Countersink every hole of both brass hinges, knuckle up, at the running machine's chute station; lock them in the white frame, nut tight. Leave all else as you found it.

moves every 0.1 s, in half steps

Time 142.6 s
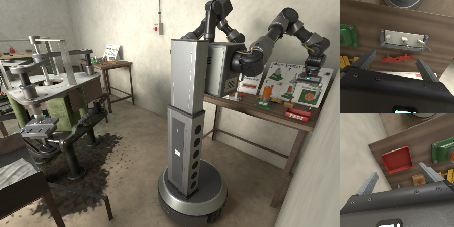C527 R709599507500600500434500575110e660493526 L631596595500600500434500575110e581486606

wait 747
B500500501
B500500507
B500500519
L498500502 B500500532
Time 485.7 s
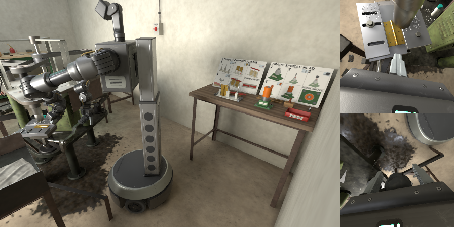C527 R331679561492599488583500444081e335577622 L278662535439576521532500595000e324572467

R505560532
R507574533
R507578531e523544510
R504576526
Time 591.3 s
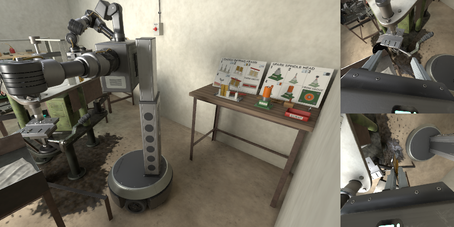C527 R334574570500600500600500495008e349488629 L312587468456563564590536526080e389537382

hold
hold
hold
hold
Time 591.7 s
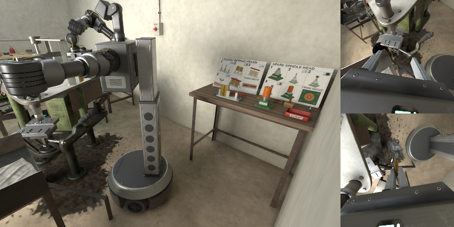C527 R334574570500600500600500495008e349488629 L312587468456563564590536526080e389537382

hold
hold
hold
hold
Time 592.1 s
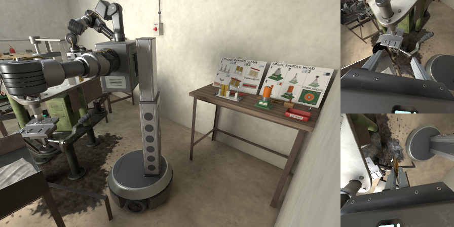C527 R334574570500600500600500495008e349488629 L312587468456563564590536526080e389537382

hold
hold
hold
hold
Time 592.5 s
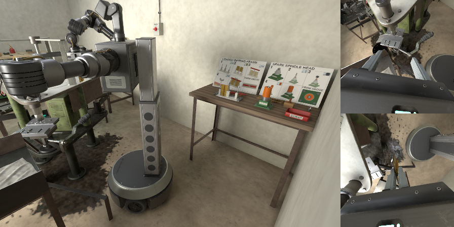C527 R334574570500600500600500495008e349488629 L312587468456563564590536526080e389537382

hold
hold
hold
hold
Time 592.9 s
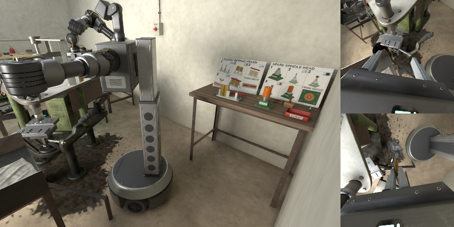C527 R334574570500600500600500495008e349488629 L312587468456563564590536526080e389537382

hold
hold
hold
hold
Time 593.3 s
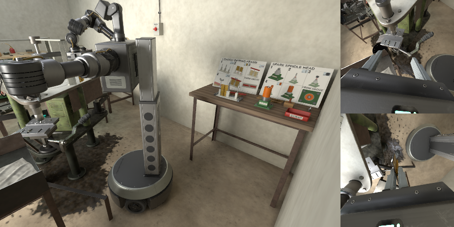C527 R334574570500600500600500495008e349488629 L312587468456563564590536526080e389537382

hold
hold
hold
hold
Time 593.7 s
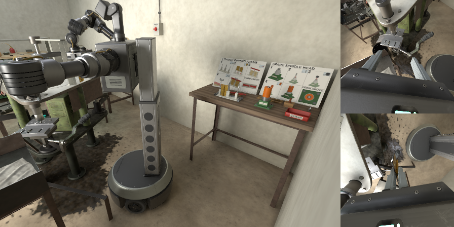C527 R334574570500600500600500495008e349488629 L312587468456563564590536526080e389537382

hold
hold
hold
hold
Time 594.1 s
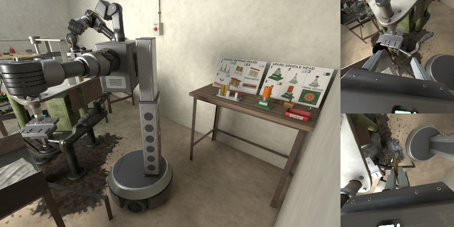C527 R334574570500600500600500495008e349488629 L312587468456563564590536526080e389537382

hold
hold
hold
hold
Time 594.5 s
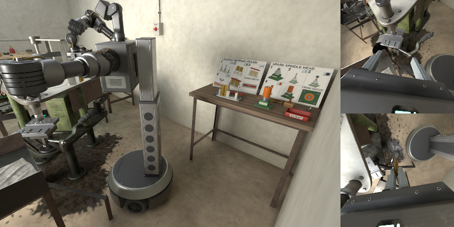C527 R334574570500600500600500495008e349488629 L312587468456563564590536526080e389537382

hold
hold
hold
hold
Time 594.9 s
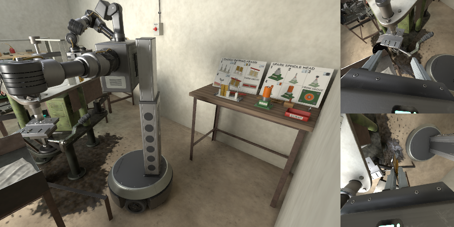C527 R334574570500600500600500495008e349488629 L312587468456563564590536526080e389537382

hold
hold
hold
hold
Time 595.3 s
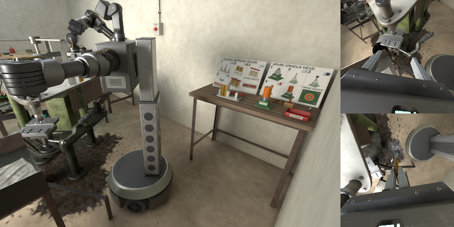C527 R334574570500600500600500495008e349488629 L312587468456563564590536526080e389537382

hold
hold
hold
hold
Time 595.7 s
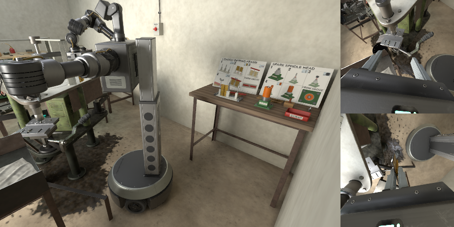C527 R334574570500600500600500495008e349488629 L312587468456563564590536526080e389537382

hold
hold
hold
hold
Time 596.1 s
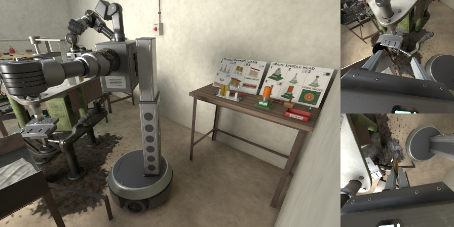C527 R334574570500600500600500495008e349488629 L312587468456563564590536526080e389537382

hold
hold
hold
hold
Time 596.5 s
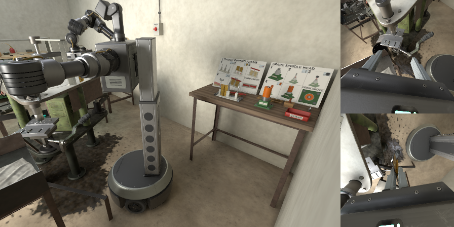C527 R334574570500600500600500495008e349488629 L312587468456563564590536526080e389537382

hold
hold
hold
hold
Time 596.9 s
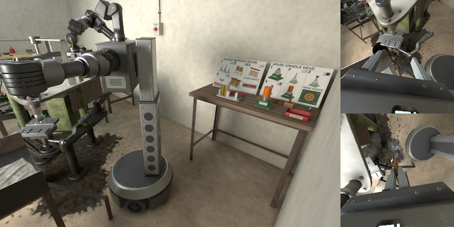C527 R334574570500600500600500495008e349488629 L312587468456563564590536526080e389537382

hold
hold
hold
hold
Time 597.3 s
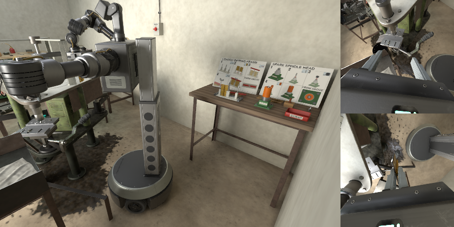C527 R334574570500600500600500495008e349488629 L312587468456563564590536526080e389537382

hold
hold
hold
hold
